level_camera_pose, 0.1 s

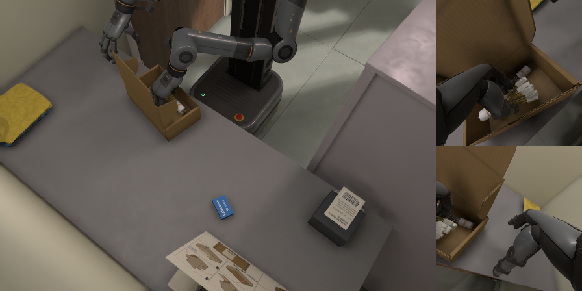R -313 1004 874, 7 100 -6, -71 0 -70, 96, tips 17 -13 122, 29 104 124, 6 107 125, -18 107 121. L -168 1088 739, 7 99 14, 75 -14 65, 33, tips 16 -19 123, 26 -70 125, 6 -66 125, -14 -61 121. Base. Camera 1146, 1 89 45, 100 -1 0
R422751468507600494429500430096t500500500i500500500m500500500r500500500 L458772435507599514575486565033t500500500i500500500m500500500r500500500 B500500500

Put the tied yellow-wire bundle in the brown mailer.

Rt500501500i500502499r500500499 L458779435506599514575486565018t504469491i498519495m500509497r500503499
